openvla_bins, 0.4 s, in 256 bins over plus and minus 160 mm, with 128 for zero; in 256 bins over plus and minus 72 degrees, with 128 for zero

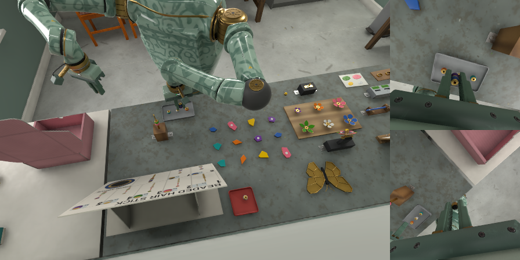R -366 -151 734, 6 48 88, -93 -30 22, 13. L -63 -106 845, 6 49 87, -97 22 -6, 17. Base. Camera 756, -5 -48 -87

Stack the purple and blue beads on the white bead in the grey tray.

128 128 128 128 128 128 17 117 123 144 128 129 131 20 128 128 128
